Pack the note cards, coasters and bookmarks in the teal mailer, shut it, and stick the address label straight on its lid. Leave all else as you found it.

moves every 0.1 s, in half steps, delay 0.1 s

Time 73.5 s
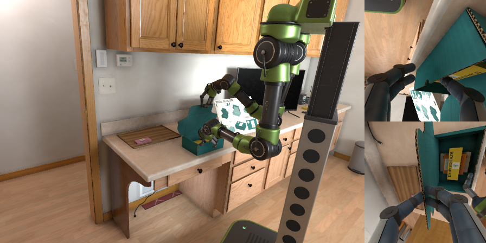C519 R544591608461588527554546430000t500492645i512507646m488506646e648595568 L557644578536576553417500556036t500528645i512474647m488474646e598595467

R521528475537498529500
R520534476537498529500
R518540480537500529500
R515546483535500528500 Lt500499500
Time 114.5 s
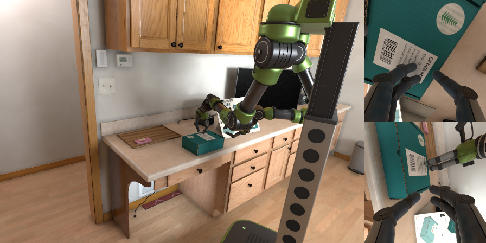C519 R585627596426540554477410536016t500483645i512516647m488516646e706578558 L545635613505600508415500553024t500522648i512477649m488485647e582584516

L505524494i500506498
L502530496t500498499
L501524498
L501510498
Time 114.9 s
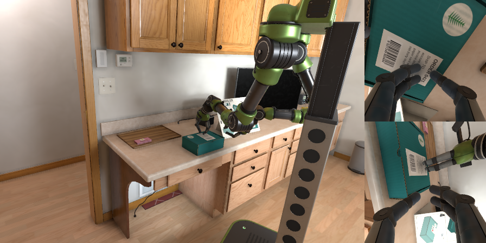C519 R585627596426540554477410536016t500483645i512516647m488516646e706578558 L546638612505600508415500553014t500516645i512484647m488485647e582585515

L502490496
L505474494
L515470483
L524478469
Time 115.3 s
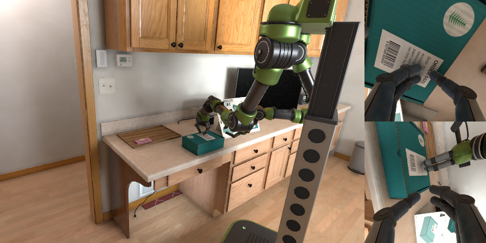C519 R585627596426540554477410536016t500483645i512516647m488516646e706578558 L547636612505600508415500553014t500516645i512485647m488485647e583585515

L525498467
L518512477
L508524488
L503530495
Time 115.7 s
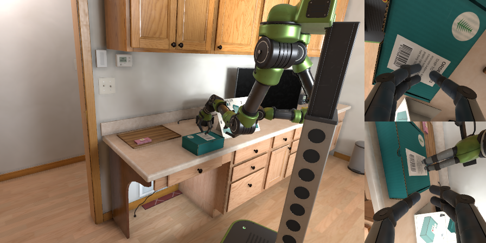C519 R585626596426540554477410536016t500483645i512516647m488516646e706578558 L550636608505600508415500553014t500516645i512485647m488485647e584587511

hold
hold
L501490498
L503474495
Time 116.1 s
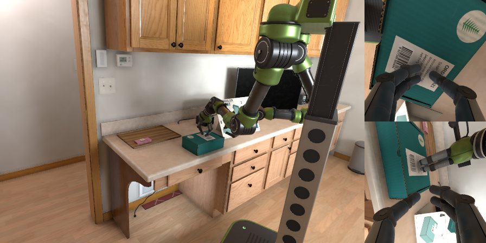C519 R585627596426540554477410536016t500483645i512516647m488516646e706578558 L550639608505600508415500553013t500516645i512485646m488485647e584587510

L513470482
L524478469
L525498467
L518512477
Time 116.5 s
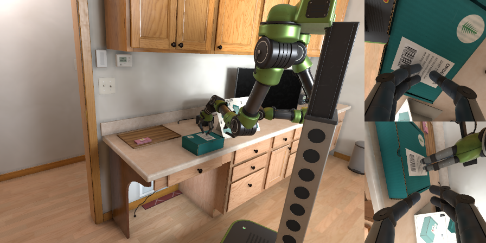C519 R585627596426540554477410536016t500483645i512516647m488516646e706578558 L552635606505600508415500553014t500516645i512485647m488485647e585588508

L508524488
L502528496
L501522498
L501510498
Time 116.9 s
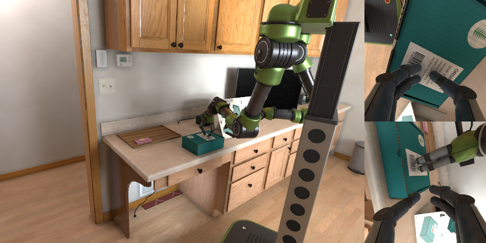C519 R585627596426540554477410536016t500483645i512516647m488516646e706578558 L554639603505600508415500553014t500516645i512485646m488485647e586589506

L502490496
L503474495t500501501
L513470482
L524478469
